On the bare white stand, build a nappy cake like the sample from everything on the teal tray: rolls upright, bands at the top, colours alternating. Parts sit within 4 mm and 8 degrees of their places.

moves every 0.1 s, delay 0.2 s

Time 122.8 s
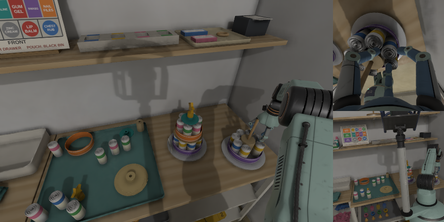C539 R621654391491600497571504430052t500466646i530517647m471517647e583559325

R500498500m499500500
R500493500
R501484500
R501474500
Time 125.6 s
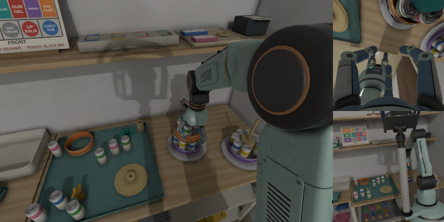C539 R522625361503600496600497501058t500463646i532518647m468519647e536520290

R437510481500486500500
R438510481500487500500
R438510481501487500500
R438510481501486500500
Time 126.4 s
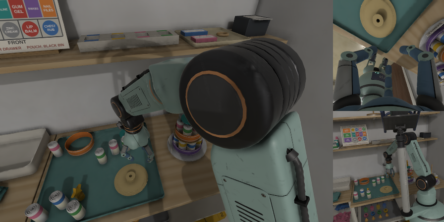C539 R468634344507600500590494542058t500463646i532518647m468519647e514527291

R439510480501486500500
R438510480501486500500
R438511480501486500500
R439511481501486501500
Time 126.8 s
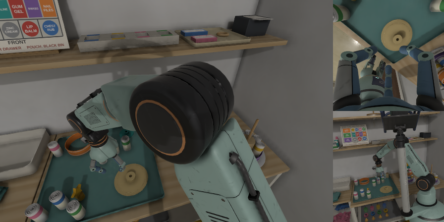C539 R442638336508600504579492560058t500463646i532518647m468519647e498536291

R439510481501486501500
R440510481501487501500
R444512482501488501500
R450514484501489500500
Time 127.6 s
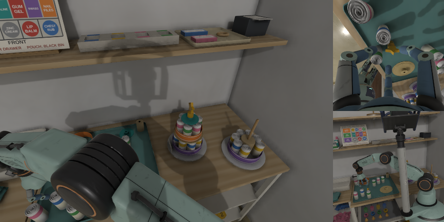C539 R395648321507599509553489584058t500463646i532518647m468519647e469566286

R497505500
hold
hold
R501500500
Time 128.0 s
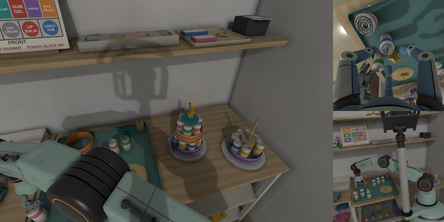C539 R391651320505599509550489586058t500463646i532518647m468519647e467569286

hold
hold
hold
R500504500
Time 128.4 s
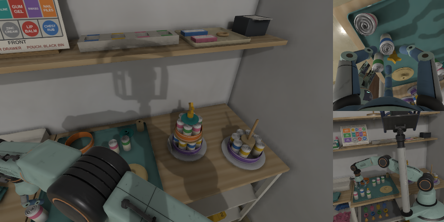C539 R392651321505599509550489586058t500463646i532518647m468519647e468569286

R499509500
R499516500
R500520500
R500517500500500499500
R500512500
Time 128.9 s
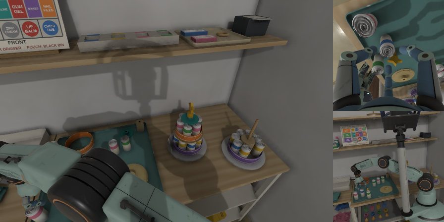C539 R391657320505599509550489586058t500463646i532518647m468519647e467572286

hold
R500501500
hold
hold
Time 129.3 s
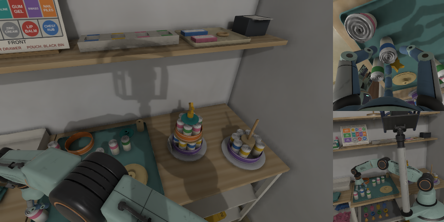C539 R391661320506599509550489586058t500463646i532518647m468519647e466574286

hold
Rt500505500i495498500m504497500
hold
Ri496497500m505497500
Rt500504500i496497500m505498500
Rt500504500i496497500m505498500
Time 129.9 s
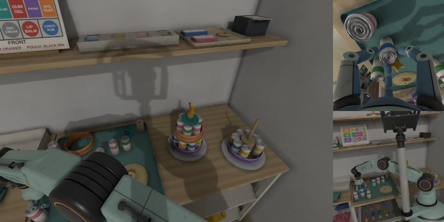C539 R391661320506599509550489586049t500467646i528516647m472516647e466574286

Rt500504500i495498500m505498500
Rt500504500i495498500m504497500
Rt500501500i497498499m502498499
Rt500505498i493495497m507496497
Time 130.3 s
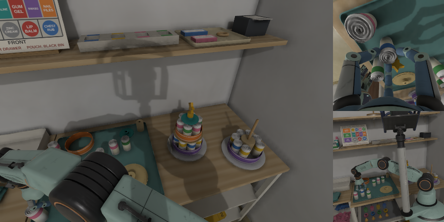C539 R391661320506599509550489586041t500471647i524514647m476514647e466574286

Rt500509497i489493495m512493495
R500498500t500510496i488493494m513493494
R500493500i488493495m512493495
R500486500
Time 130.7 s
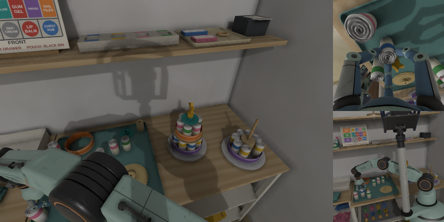C539 R392661320506599509550489586039t500472646i523513646m477513646e466574286

R500478500
R500468500
R501460500
R506459500500499500500
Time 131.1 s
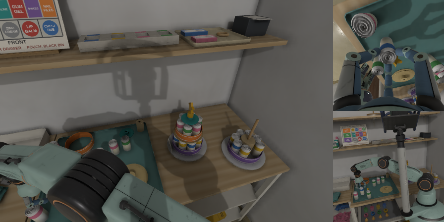C539 R391651321506599509550489586038t500472646i523513646m477513646e467570286

R513462502
R524469504500498500500
R534479506500497500500
R546488508500495500500
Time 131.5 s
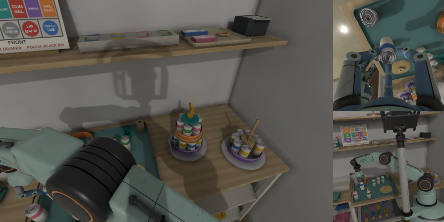C539 R397635321505599509549489587038t500472646i523513646m477513646e474558285

R555496510500494499500
R561500510500494499500
R562502510499494499500
R564503511499494499500
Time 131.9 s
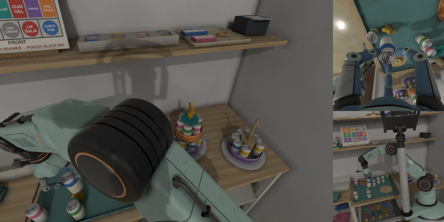C539 R420632325504599510541489590038t500472646i523513646m477513646e491539286

R565504511500494500500
R564503510500494500500
R564503510500494499500
R562503511500494499500i490493496
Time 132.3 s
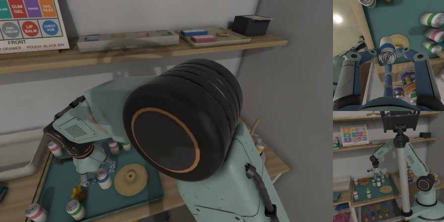C539 R448634329503599510533490594038t500472646i523513646m477513646e509526284

R563503511500494499500
R564503511500494499500
R563503510500494499500
R564503511500494499500
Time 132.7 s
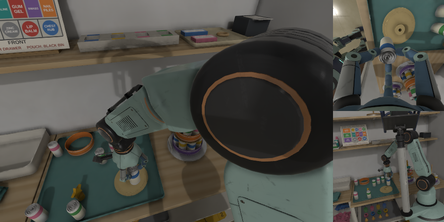C539 R475635334501599510524490597039t500472646i523513646m477513646e524519281

R563503511500494498500
R564503511500494498500
R564503511500494499500
R563503511500494499500
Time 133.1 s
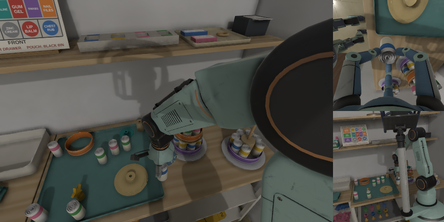C539 R503637338501599510514490598039t500472646i524513646m477513646e535516277

R565503512500494499500
R564503512500494499500
R564503511500494499500
R565503511500494498500
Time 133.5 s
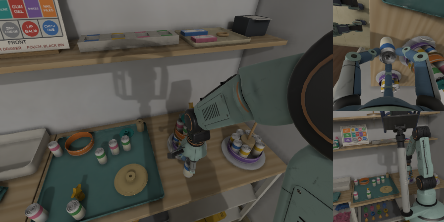C539 R531638342499599510505490599039t500472646i524513646m477513646e541515275

R564503512501495498500
R565504512500494499500
R564504512500494499500
R565503512500494499500
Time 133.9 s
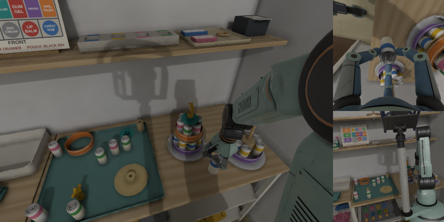C539 R558639347499599511496489599039t500472646i524513646m477513646e546516280

R565503512500494499500
R564504512500494499500
R565504512500494499500
R560504515500494499500
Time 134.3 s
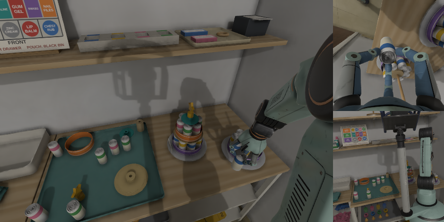C539 R586640351497599511487489599039t500472646i524513646m477513646e556520289

R552504519500494499500
R540505524500494499500
R527506527500495499500i490492496m510493496
R515507526500496499500
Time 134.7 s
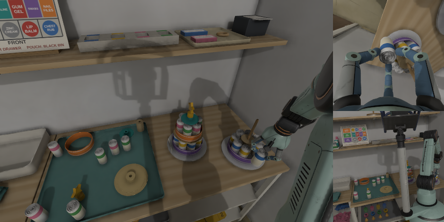C539 R608642359497599510478489597039t500472646i524513646m477513646e568526299

R505508524500497499500
R499508518
R497506510501499500500
R498504504
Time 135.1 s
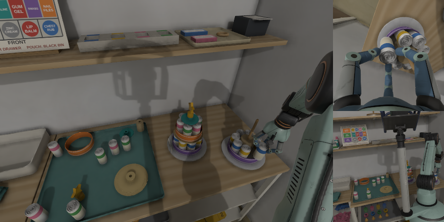C539 R612645369497600509474490596039t500471646i524513646m477513646e572533306

hold
hold
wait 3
R500500502
R499501505499500500500
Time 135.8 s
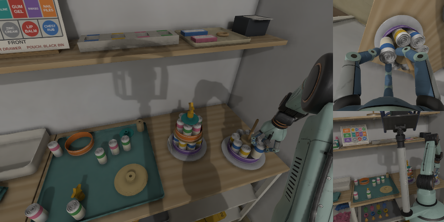C539 R611646370497599510473489596039t500471646i524513646m477513646e572533307

R498502507
R498504509499500500500
R498506507499500500500
R499507504
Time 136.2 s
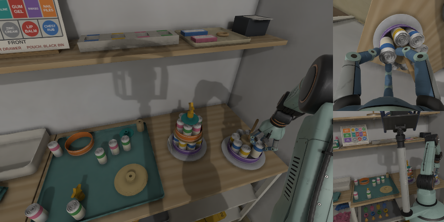C539 R611647372497600509473490596039t500471646i524513646m477513646e573535309

R500510501
R500512499
R500510499
R500507500t500510497i489493496m510492496
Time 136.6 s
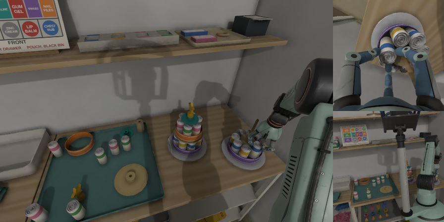C539 R611652373497600508473491596039t500471646i524513646m477513646e573537311

R500504500
hold
hold
Rt500508497i492495497m508495497
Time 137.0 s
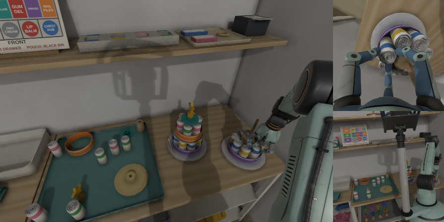C539 R611654373497600509473491596039t500471646i523513646m477513646e574538312

Rt500503499i497498499m503498499
Rt500499500i501500500m499501500
Rt500497500i503501500m497502500
Rt500495500i504502500m496502500
Rt500492500i508505500m492505500
Rt500495500i506505500m494504500
Rt500498500i504503500
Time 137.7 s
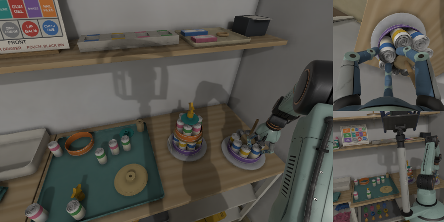C539 R611654373497600509473491596047t500466646i527514647m473515646e574538312

hold
R500496500
R498492499
R492490494500500499500
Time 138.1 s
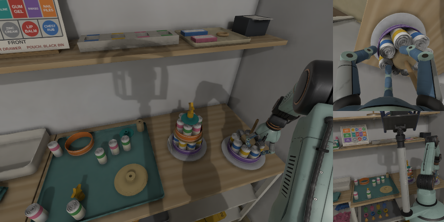C539 R611653373497600508473491596058t500463647i532518647m468518647e574538311

R485490489500500498500
R474490483500500496500
R463492478500500495500
R452497476501501495500
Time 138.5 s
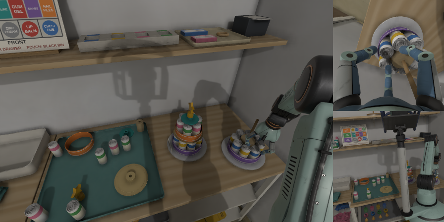C539 R606649370499600509473491596058t500463647i532518647m468518647e568532307

R445502479501501494500
R439505484500500493500
R436506489500500494500
R434506494500501494500
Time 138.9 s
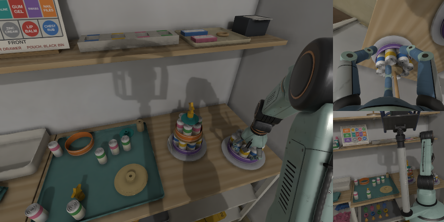C539 R585649360509599510473493596058t500463647i532518647m468518647e554524298

R434505496501501494500
R433505498501501494500
R432506498501501494500
R433507497500501494500
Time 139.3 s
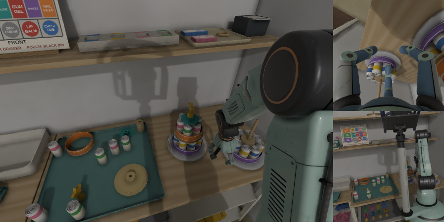C539 R556651358519598511472495596058t500463647i532518647m468518647e541523296

R433506497500501494500
R434506498501501494500
R433506498501501494500
R433506497501501494500
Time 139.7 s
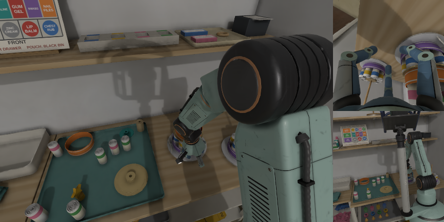C539 R528653357530595511473497596058t500463647i532518647m468518647e527527300

R433506497501501494500
R435506498500500494500
R434507498500500494500
R434507497501501494500
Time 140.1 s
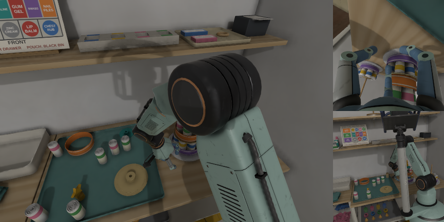C539 R499656356540591512474498597058t500463647i532518647m468518647e509537303

R435507497501501494500
R442509498501500494500
R451511498501500495500
R463512498501500497500
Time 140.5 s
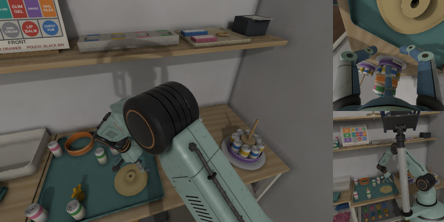C539 R471658355549586513475500597058t500463647i532518647m468518647e491552305

R475511499500500498500
R486509500
R495507501
hold
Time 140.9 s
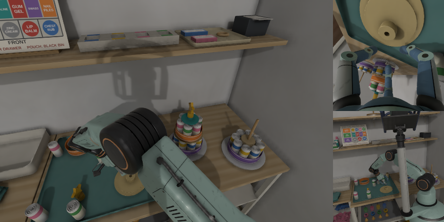C539 R456663355553584513475501597058t500463647i532518647m468518647e482564305

hold
hold
R500500500
hold
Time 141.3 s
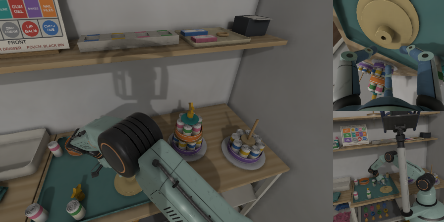C539 R456664355553584513475501597058t500463647i532518647m468518647e482564305

hold
Rt500491501i497499501m503499501
hold
Rt500491501
Rt500490500i497498501m503498501
Rt500490500
Rt500490500i497498501m503498501
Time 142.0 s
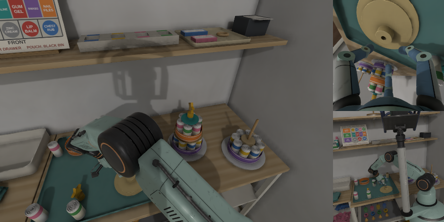C539 R456664355553584513475501597061t500453648i529517648m470517647e482564305

Rt500490499i497498501m503498501
Rt500491499
Rt500493499i497498501m503498501
Rt500495500
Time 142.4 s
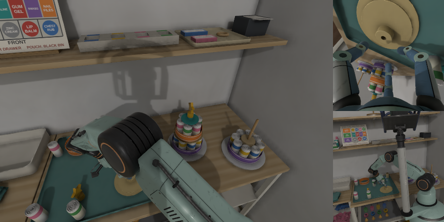C539 R456664355553584513475501597065t500440647i526515649m474515649e482564305

Rt500496500i497498501m503498501
Ri496498500m503498500
Ri496498500m504498500
R500503500i495497499m504498499
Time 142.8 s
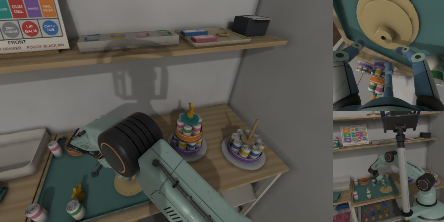C539 R456664355553584513475501597065t500433647i523513650m476513650e482564305

R500507500501500500500i495497499m504498499
R499513500i495497499m505497499
R499518500i495497499
R500520500i495497499m504498500
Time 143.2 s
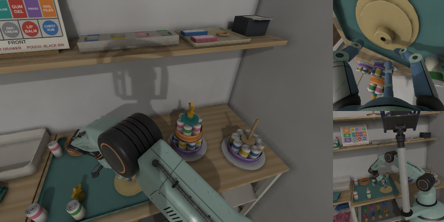C539 R456666355553584514475500597057t500432647i518510649m481511649e481566305

R500519500i495497499m504498499
R500514500i495497498m505497499
R500509500m505497498
Rm505497499
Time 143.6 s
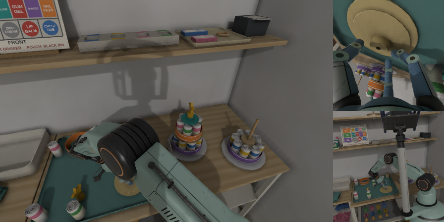C539 R455675355553584514475500597049t500432647i512507648m486508648e479571307

Rm503498499
R500500500i499499500
hold
hold
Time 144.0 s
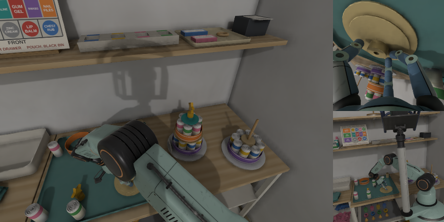C539 R455676355553584514475500597043t500432647i509505647m491505647e479572307

Rt500513500i495497500m505497500
hold
Rt500511500
Rt500502500
Rt500506500i491496495m509496495
Rt500513499i483491489m517491489
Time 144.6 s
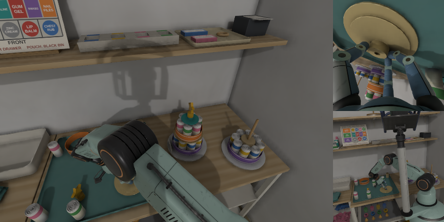C539 R455676355553584514475500597030t500445647i506503648m494503648e479572307

Rt500520497i477488482m523487482
Ri477488482m523488482
Rt500520497i476487482m524488482
Rm524488483
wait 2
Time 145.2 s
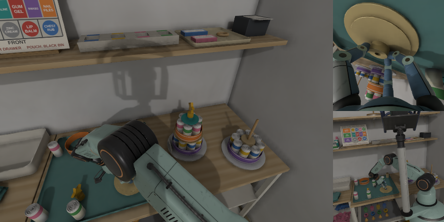C539 R455676355553584514475500597026t500447646i505502647m495501647e479572307

hold
hold
R500496500
R502491500
R509485500
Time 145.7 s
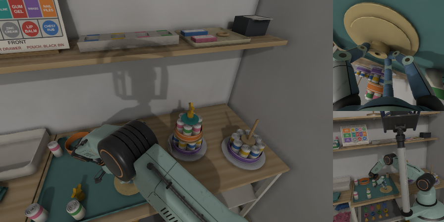C539 R455676355553584514475500597026t500448646i506502647m495502647e479571307

R517480502
R528475503
R538471504
R548471506
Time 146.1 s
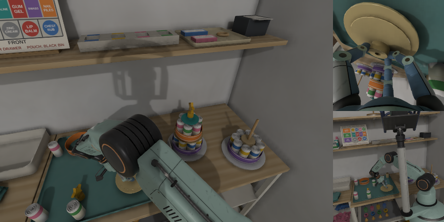C539 R461669356553584514475500597026t500448646i506502647m495502647e484562306

R556472507
R559472507500501499500
R559473506
R560473506
